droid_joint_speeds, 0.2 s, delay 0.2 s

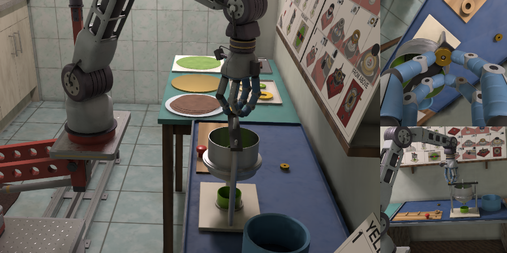R joints 38 25 80 0 75 -79, 777 -358 243, 0 0 -100, 75 66 0, 19, tips 18 -17 146, 18 17 146, -18 6 143, -18 -5 142. Torso joints 305. Camera 695 -1388 675, -3 91 -42, 100 4 2

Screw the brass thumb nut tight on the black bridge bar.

[0.03, -0.05, 0.08, -0.02, 0.00, 1.97, 0.97, 0.000, 0.000, 0.000, 0.000, 0.000, 0.000, 0.000, 0.000, 0.000, 0.000, 0.000, 0.000, 0.000]
